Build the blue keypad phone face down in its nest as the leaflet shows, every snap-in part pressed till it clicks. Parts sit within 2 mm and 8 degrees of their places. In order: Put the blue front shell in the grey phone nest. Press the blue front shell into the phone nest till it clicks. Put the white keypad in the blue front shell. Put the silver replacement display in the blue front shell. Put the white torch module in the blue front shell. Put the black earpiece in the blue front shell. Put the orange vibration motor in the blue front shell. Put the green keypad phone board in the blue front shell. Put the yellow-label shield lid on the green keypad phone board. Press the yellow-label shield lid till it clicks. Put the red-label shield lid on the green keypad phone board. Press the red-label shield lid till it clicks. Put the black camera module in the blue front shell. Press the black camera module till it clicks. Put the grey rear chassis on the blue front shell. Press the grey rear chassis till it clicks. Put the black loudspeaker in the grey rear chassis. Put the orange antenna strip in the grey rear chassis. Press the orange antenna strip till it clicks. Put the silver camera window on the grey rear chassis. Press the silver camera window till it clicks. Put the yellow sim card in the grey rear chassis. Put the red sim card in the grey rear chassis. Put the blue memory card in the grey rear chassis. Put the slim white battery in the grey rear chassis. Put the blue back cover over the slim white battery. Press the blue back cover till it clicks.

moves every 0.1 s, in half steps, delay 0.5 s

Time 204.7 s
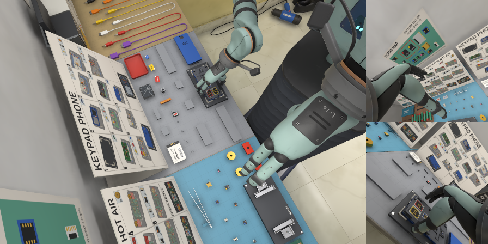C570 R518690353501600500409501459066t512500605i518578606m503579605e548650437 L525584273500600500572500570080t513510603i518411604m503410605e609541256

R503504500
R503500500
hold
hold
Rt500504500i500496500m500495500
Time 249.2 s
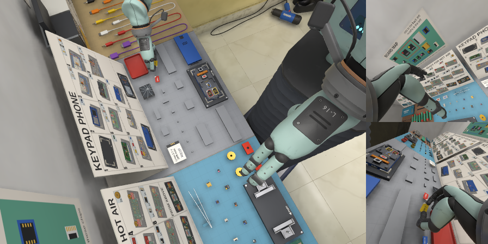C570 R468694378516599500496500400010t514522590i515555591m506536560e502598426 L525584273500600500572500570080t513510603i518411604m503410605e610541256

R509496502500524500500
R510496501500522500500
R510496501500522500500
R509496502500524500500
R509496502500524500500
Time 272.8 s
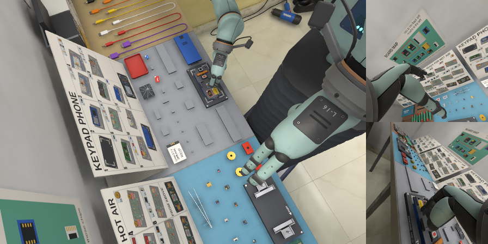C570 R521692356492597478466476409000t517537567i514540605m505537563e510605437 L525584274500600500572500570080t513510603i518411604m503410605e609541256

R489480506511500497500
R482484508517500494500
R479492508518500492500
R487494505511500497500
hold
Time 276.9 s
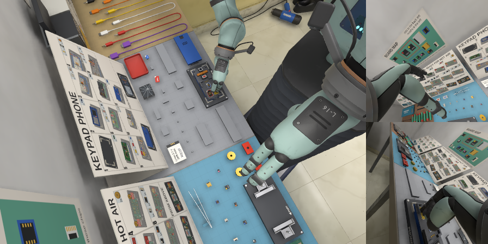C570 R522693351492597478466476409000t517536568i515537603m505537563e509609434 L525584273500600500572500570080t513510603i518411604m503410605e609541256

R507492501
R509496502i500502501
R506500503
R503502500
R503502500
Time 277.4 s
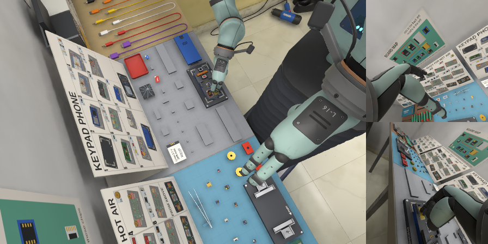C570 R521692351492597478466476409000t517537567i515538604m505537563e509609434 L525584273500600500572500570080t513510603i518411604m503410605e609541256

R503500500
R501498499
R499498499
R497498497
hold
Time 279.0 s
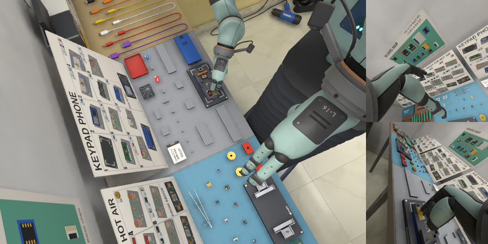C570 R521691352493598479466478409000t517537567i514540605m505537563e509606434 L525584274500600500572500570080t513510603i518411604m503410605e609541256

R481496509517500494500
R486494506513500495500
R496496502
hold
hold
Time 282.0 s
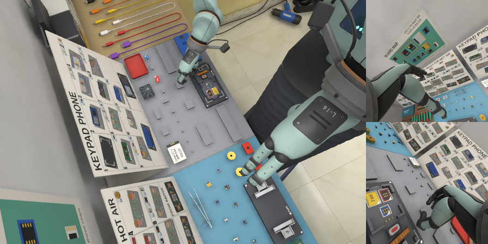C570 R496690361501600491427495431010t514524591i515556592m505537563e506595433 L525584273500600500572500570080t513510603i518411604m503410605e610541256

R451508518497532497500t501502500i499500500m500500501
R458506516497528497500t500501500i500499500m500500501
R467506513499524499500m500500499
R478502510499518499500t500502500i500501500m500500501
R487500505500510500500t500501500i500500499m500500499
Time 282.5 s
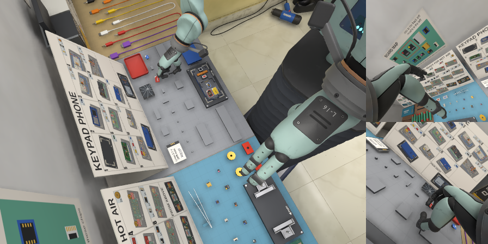C570 R480693366503599488408498460010t514522590i515553592m505537562e506597433 L525584274500600500572500570080t513510603i518411604m503410605e610541256

R494498503500504500500t501502500i500501500m500500501
R499498501500502500500t500501500
R503496500t500501500
hold
hold
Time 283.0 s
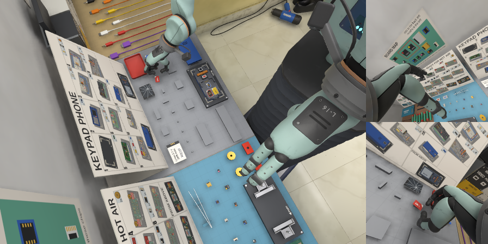C570 R470696370503599485402500481008t514524590i515553592m505536562e505599432 L525584273500600500572500570080t513510603i518411604m503410605e610541256

R503502494
R505510486
R504510487
R503506494e495508490
R503504500e497504494
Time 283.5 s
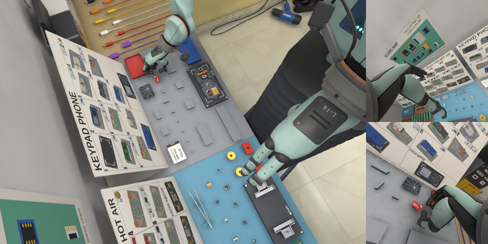C570 R470696370503599485402500483007t515525590i515553592m505537562e505599431 L525584273500600500572500570080t513510603i518411604m503410605e610541256

R504502501e498506496
R503500500
hold
hold
Ri500499500
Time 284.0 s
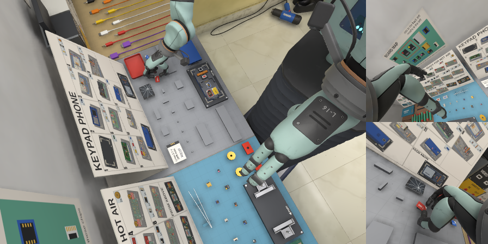C570 R470698368503599485402500483007t515525590i515553592m505537562e504602430 L525584273500600500572500570080t513510603i518411604m503410605e610541256

Rt500504500i500495500
hold
Ri500495500
Rt500498500i500499500
Ri500499499m500500499
hold
Rt500501499i500499499m500500499
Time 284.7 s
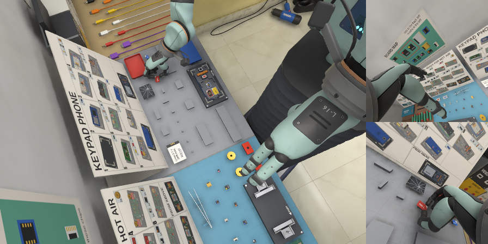C570 R470699368503599485402500483006t515526590i515552592m505537562e504603429 L525584273500600500572500570080t513510603i518411604m503410605e610541256

Rt500501500i500499500m500500499
Ri500500501m500500501
Ri500499500m500500501
Rt500501500m500501500
R503490500m500500499
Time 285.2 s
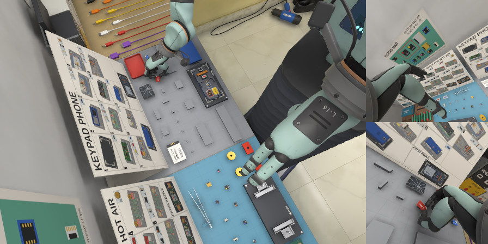C570 R470699368503599485402500483004t514526590i515549592m505536562e504603429 L525584273500600500572500570080t513510603i518411604m503410605e610541256

R503484500
R503476500i500498499
R506468500
R514470497
R527476492501496501500
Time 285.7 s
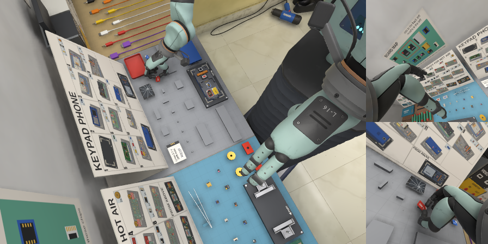C570 R470699368503599485402500483004t515526591i515549592m505537562e504603429 L525584274500600500572500570080t513510603i518411604m503410605e610541256

R533484490501494501500
R538492488501494501500
R546496485503494500500
R554496482503492500500
R563496479504490501500
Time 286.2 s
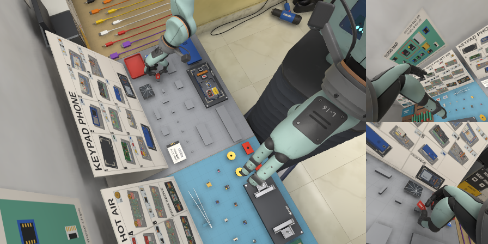C570 R471693368503599485402500483004t515526591i515549592m505536561e505598431 L525584274500600500572500570080t513510603i518411604m503410605e610541256

R571498475504490501500
R574498475504490501500e495524490
R574496475504488501500t500502499e495526485
R570496474503488500500
R564498477503490500500
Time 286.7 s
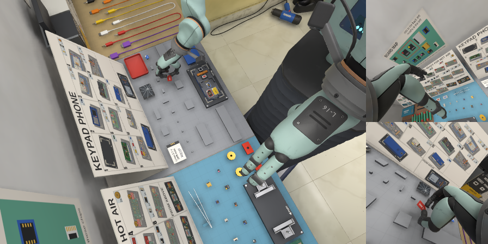C570 R482691364503599487403500476004t515526591i515549592m505536561e505599431 L525584273500600500572500570080t513510603i518411604m503410605e610541256

R554498482501492501500
R545498487501494501500
R538500488501494501500t500501500
R535502488501494501500
R528506490
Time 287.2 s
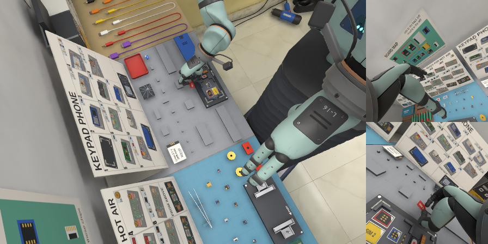C570 R501691357503600491406500466003t515527591i515549592m505536561e504606428 L525584273500600500572500570080t513510603i518411604m503410605e610541256

R520510493501498499500
R511506497
hold
R503498500
hold
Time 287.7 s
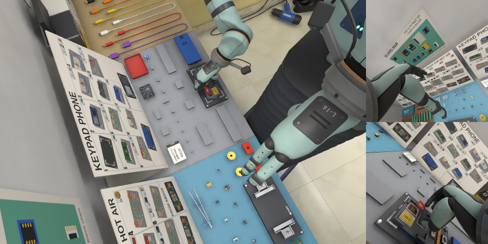C570 R513692353502600493408499460003t515527591i515549592m505536561e505615426 L525584274500600500572500570080t513510603i518411604m503410605e609541256

hold
R501496499512494505500
R503496497526486513500e487514469
R503498494532484515500
R504498493532484515500i500499500
R504496496523488510500
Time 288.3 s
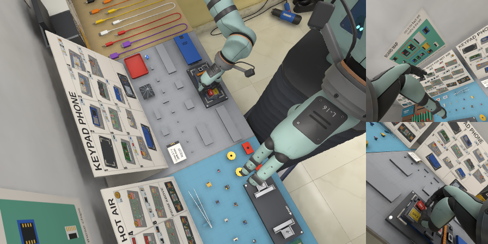C570 R515694352503600494409500459003t515527591i515549592m505536561e506618425 L525584274500600500572500570080t513510603i518411604m503410605e609541256

R504496498
Ri500500499
R504498501i500502500m500500501
R506498500t500499500i500504500
Rm500500501
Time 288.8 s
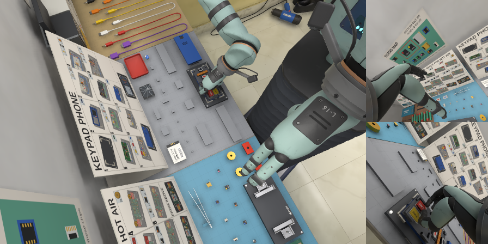C570 R515694352492599515414501449003t515527591i515548592m505536561e504623417 L525584273500600500572500570080t513510603i518411604m503410605e609541256

R503496497m500500501
R503496497
R504496496i499501500
R503496494
R500492497
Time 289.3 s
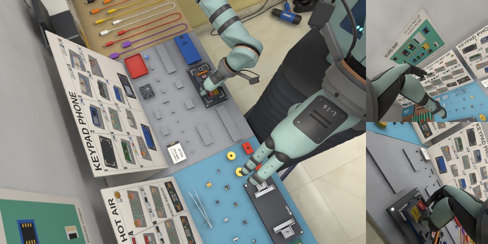C570 R515694352491598519415502448004t515527591i515550592m505536561e504624416 L525584274500600500572500570080t513510603i518411604m503410605e609541256

R499484501i499502500
R497480506i500501500
R498482509
R498486509t500500499
hold
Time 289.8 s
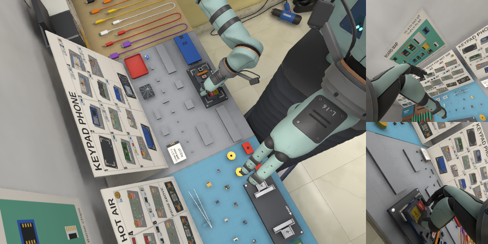C570 R515694351491598519415502448005t514526591i515552592m505536562e504625416 L525584274500600500572500570080t513510603i518411604m503410605e609541256

hold
hold
Rt500500501
R503498500499494499500
R499498501491482495500
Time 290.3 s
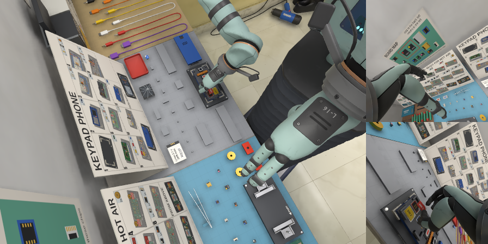C570 R514690352491598519415502448006t514526591i515553592m505536562e503621418 L525584273500600500572500570080t513510603i518411604m503410605e609541256

R494500503484468491500
R490502505479454484500
R486504503476442478500
R486504503478438474500
R489502503482444475500
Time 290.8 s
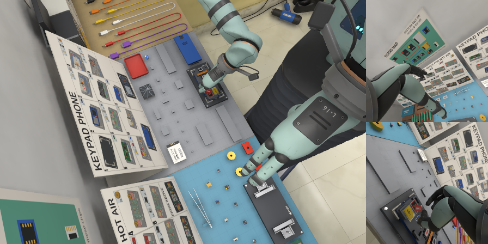C570 R514690352491598518416502446006t514526591i515553592m505536562e503620418 L525584273500600500572500570080t513510603i518411604m503410605e609541256

R490498502486456479500
R494498500492470485500
R497498500497486492500
R500496500
hold
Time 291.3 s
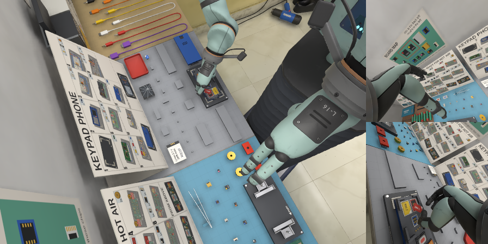C570 R511692353503600499447501415006t514526591i515553592m505536562e503602428 L525584274500600500572500570080t513510603i518411604m503410605e609541256

hold
R487488499
R467478497
R447470495
R439464493
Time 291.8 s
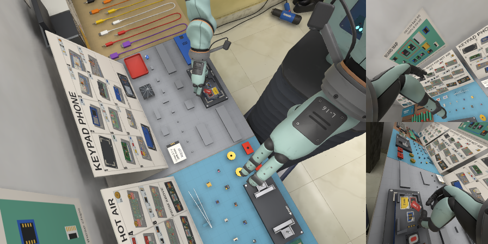C570 R509692353515599494469499405006t514526591i515553592m505536562e503597428 L525584273500600500572500570080t513510603i518411604m503410605e610541256

R446466494
R463476496
R484486499
hold
hold
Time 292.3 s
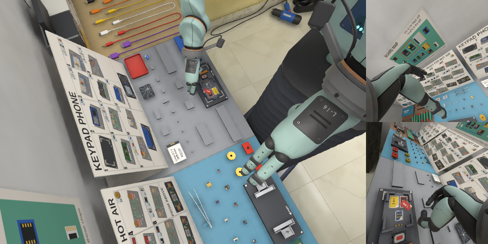C570 R502689352516599494469499405006t514526591i515553592m505536562e502592426 L525584274500600500572500570080t513510603i518411604m503410605e610541256

R503498500
R506500500
R518506501
R536514503
R558524504
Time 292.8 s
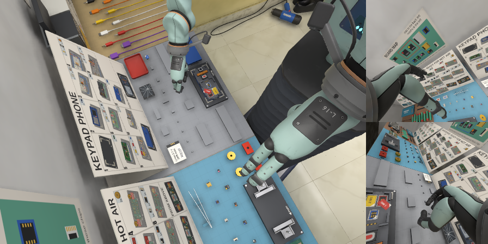C570 R493684351516599494469499405006t514526591i515553592m505536562e500585423 L525584273500600500572500570080t513510603i518411604m503410605e610541256

R570530507e508544515
R560524506500500503500e505532510
R541514502e504528504
R521506500
R508502500
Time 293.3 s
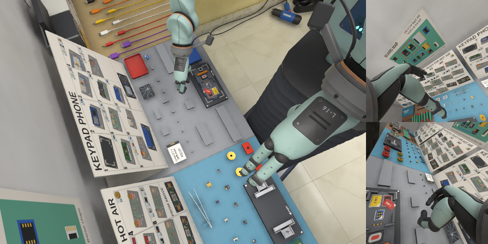C570 R497686352516599494469500405006t514526591i515553592m505536562e501588424 L525584273500600500572500570080t513510603i518411604m503410605e610541256

hold
hold
R510504498
R517512496
R513510498
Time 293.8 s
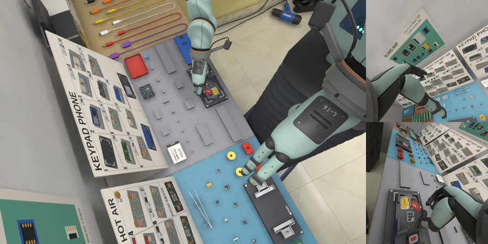C570 R510692353514599495469499405006t514526591i515553592m505536562e502596427 L525584273500600500572500570080t513510603i518411604m503410605e610541256

R506506500
R503504500
R503502500
hold
hold
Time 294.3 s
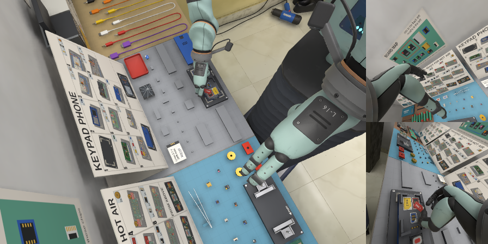C570 R511694352515599495469499405006t514526591i515553592m505536562e502598427 L525584274500600500572500570080t513510603i518411604m503410605e610541256

Rt500502500i500497500
Rt500504500i500495500
Rt500504500
Rt500503500i501495500
Rt500499499i500499499
Rm500500499
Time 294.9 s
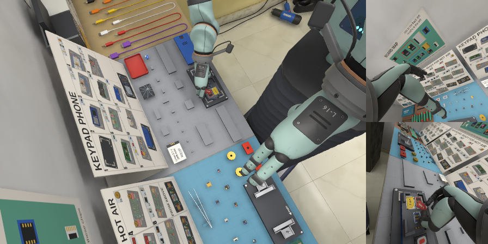C570 R512696352515599495469499405006t514526591i515553592m505536562e502600427 L525584274500600500572500570080t513510603i518411604m503410605e610541256

hold
hold
R503494500m500500499
R503490500
R503488500
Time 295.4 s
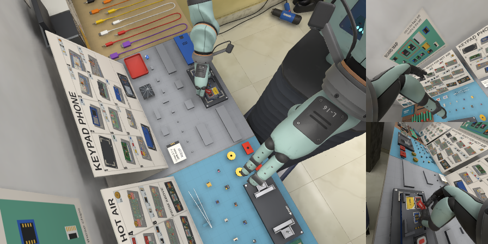C570 R512696352514599495469499405003t514527591i515550592m505536562e502600427 L525584273500600500572500570080t513510603i518411604m503410605e610541256

R503488500501502499500
R503490500500506500500
R503494500500512503500
R504496501501516501500t500501500i500499500
R507496501501518501500
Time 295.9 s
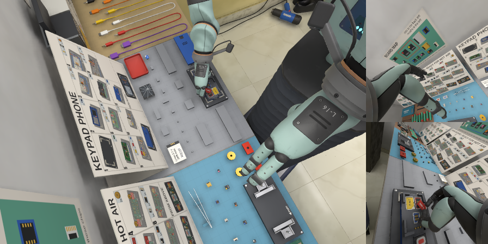C570 R512695352514599495469499405003t514527590i515549591m505536561e502599427 L525584274500600500572500570080t513510603i518411604m503410605e610541256

R506496500500518503500
R506498500500518503500
R506498500501518501500
R506498500501520501500
R506498500501520501500
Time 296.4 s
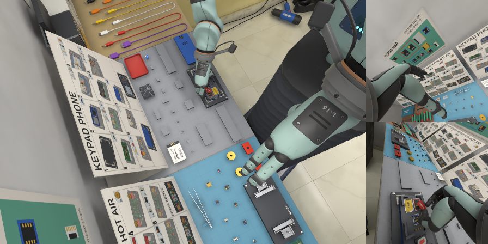C570 R512694352514599494459500409003t514527590i515549592m505536561e503599428 L525584273500600500572500570080t513510603i518411604m503410605e610541256

R506496500500518503500
R506496500502518504500
R507498501501518501500
R506498500501518501500
R506498500503518503500
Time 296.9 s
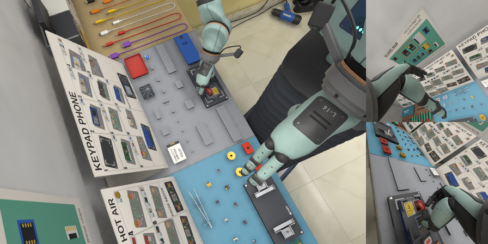C570 R513694352511599493443500418003t514527590i515549592m505536561e504603429 L525584273500600500572500570080t513510603i518411604m503410605e610541256

R507498498501518501500
R506498500501520501500
R506496500500520503500
R506496500500518503500
R506498500501518501500
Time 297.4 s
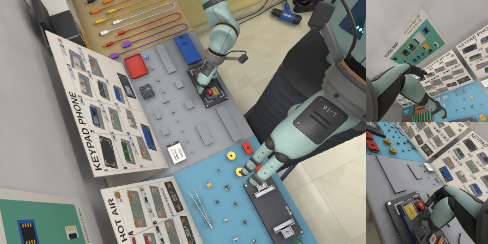C570 R513694352508599493430500429003t514527590i515549592m505536561e505607429 L525584274500600500572500570080t513510603i518411604m503410605e610541256

R506498500503518503500e499518489
R506498500503518503500
R506498500501518501500
R506498500501516501500
R506496500501514501500
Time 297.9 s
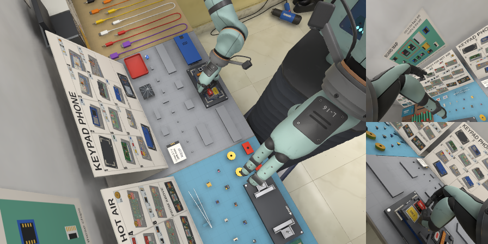C570 R514694352505600492418500443002t514527590i515549592m505536561e506612428 L525584274500600500572500570080t513510603i518411604m503410605e610541256

hold
hold
hold
R504498498515492511500
R504498496528486520500
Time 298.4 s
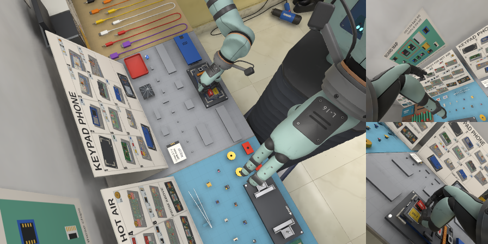C570 R515694352503600493410500457002t514528590i515549592m505536561e507618426 L525584273500600500572500570080t513510603i518411604m503410605e609541256

R504498496528484523500
R504498496527486521500
R504498498515492513500
R503498500504496504500
R503498500
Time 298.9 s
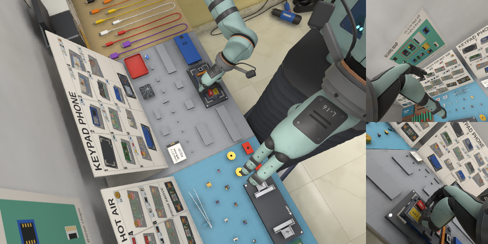C570 R515694352498600501411498455002t514527590i515549592m505536561e507620425 L525584274500600500572500570080t513510603i518411604m503410605e609541256

R504498498
hold
R506498500t500499500i500502500m500500501
Ri499504500m500500502
R504496498
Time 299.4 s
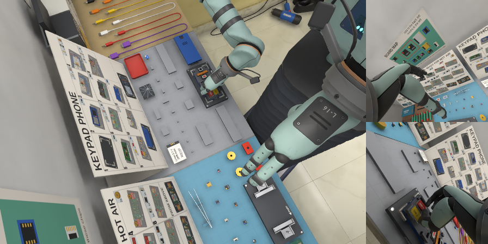C570 R515694352485598515415495447002t514528590i515549592m505536561e507627420 L525584273500600500572500570080t513510603i518411604m503410605e609541256

Ri500502500e495498493
R503496497t500499500i500501500
hold
hold
R500490500
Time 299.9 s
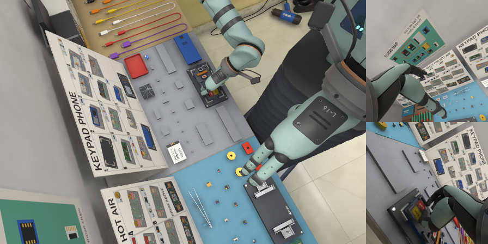C570 R515694352485598515415495447004t514527590i515551592m505536562e508628419 L525584273500600500572500570080t513510603i518411604m503410605e609541256

R500482503
R499480507
R496484510t501500501
R499488507
hold
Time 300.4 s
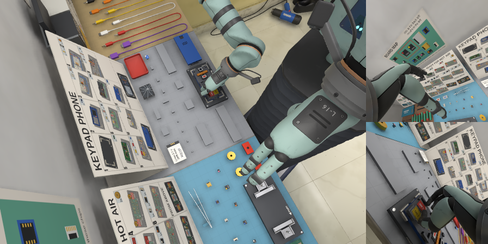C570 R515694351485598515415495447006t514526590i515553591m505536563e507627419 L525584274500600500572500570080t513510603i518411604m503410605e609541256

hold
Rt500500499
R503498500500502500500t499498499i499502500
R503498500494514497500t499494500i499505500
R504498501487530494500t499495500
